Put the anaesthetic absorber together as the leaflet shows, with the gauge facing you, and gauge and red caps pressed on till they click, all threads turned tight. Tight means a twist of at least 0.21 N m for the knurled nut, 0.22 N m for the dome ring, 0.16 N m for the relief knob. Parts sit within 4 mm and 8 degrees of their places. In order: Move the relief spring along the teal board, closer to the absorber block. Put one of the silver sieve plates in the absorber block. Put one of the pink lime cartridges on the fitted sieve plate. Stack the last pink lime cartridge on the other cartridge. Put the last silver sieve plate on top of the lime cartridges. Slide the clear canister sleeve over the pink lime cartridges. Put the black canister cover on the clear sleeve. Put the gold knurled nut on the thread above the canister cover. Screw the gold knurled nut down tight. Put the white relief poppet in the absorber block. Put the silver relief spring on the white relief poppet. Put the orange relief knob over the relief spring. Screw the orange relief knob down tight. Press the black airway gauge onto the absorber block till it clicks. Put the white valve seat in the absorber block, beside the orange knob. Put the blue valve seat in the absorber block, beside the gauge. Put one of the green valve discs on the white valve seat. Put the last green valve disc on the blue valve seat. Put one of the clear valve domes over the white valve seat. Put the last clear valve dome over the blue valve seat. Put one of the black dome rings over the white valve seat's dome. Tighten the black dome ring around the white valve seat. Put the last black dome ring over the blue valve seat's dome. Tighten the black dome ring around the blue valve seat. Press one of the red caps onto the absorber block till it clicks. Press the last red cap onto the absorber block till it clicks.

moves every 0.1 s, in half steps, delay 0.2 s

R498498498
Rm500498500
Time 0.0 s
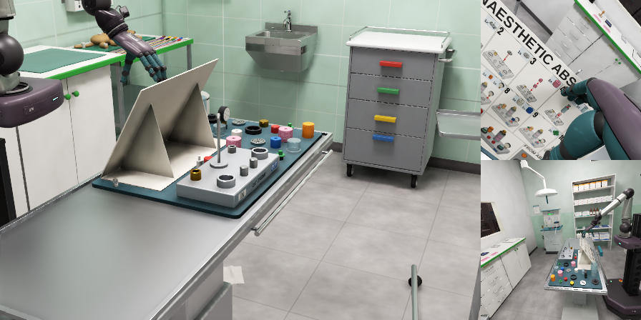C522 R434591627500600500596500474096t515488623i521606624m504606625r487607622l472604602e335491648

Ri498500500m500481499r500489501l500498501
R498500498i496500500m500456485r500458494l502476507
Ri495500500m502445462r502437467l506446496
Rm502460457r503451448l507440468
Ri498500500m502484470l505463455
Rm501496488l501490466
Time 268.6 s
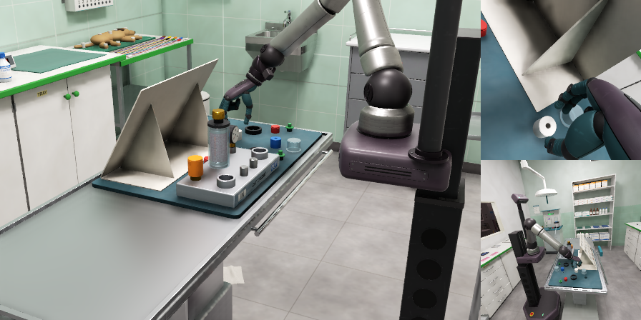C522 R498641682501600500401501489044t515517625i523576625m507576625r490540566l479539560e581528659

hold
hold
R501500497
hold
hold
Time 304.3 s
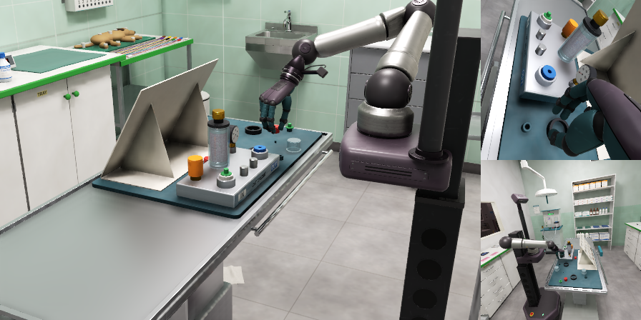C522 R529630650498600498426497433021t515529624i524565625m506565625r490540566l479539559e633556671

R533514629502480496500e503554519
R531512630503480498500
R530512629503478498500
R530512629503478498500
R531512626501478497500e466532525
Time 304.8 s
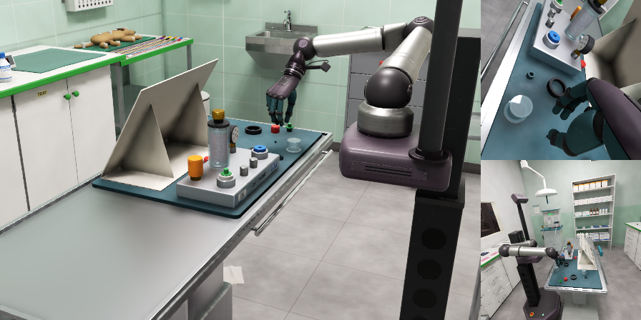C522 R535633675498600499435498424021t515529624i524565625m506565625r490540566l479539559e635568675

R530510622501478497500e462530525
R527512607502478496500e459530525
R524514587503480498500e461522521
R515510555503486498500
hold
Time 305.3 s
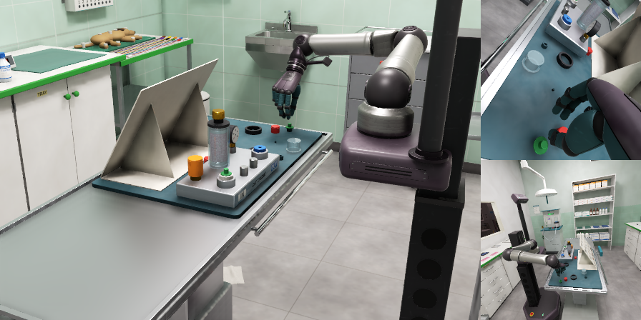C522 R542636699500600499448499415021t515529624i524565625m506565625r490540566l479539559e628575680

R502500506
hold
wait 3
R498498494
hold
hold
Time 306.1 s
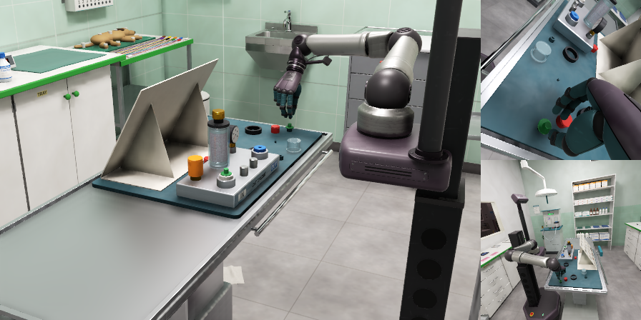C522 R543637703500600500451500413021t515529624i524565625m506565625r490540566l479539559e626575680

hold
R499498498
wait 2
R501514497500498500500
R501528497
R501536497
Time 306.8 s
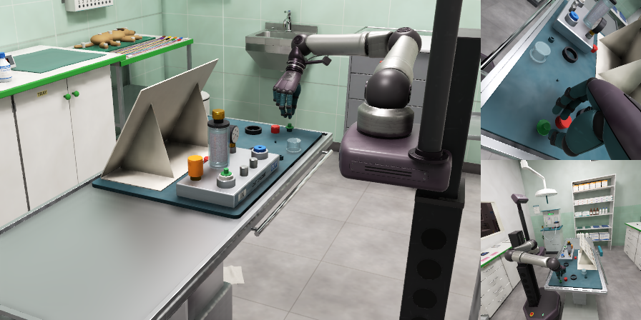C522 R542637702500600500451500413021t515529624i524565625m506565625r490540566l479539559e626575681

R502534499
R502530499
R501526497
R501518497
hold
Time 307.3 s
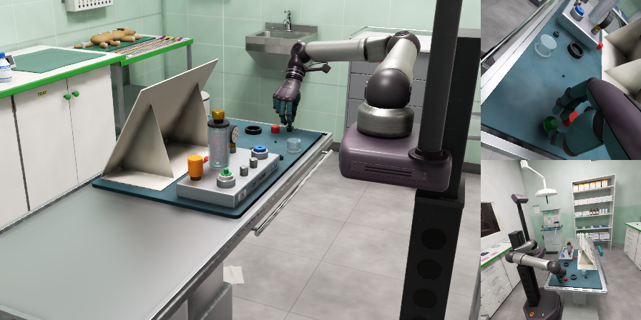C522 R542644702500600500451500413021t515529624i524565625m506565625r490540566l479539559e625579681

hold
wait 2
Rt500504500i500495500m500495500
hold
Rt500504500i500494500m500495500
Rt500504500i500494500m500501500
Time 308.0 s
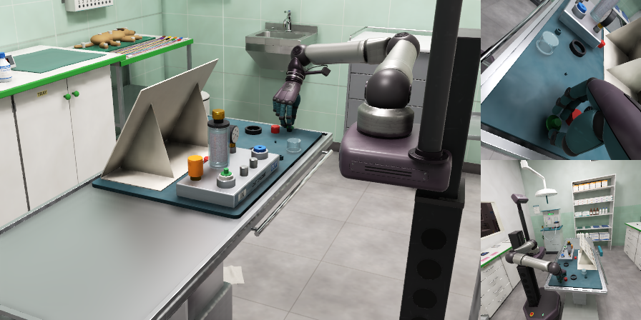C522 R542645702500600500451500413015t515531624i524562626m506562625r490540566l479539559e625579681

Ri500494500m500501500
Rt500499500i500494499
Rt500502499i499497499m500497499
Rt501507498i498496498m500495498r500500498l500501498
Rr500500497l501500497
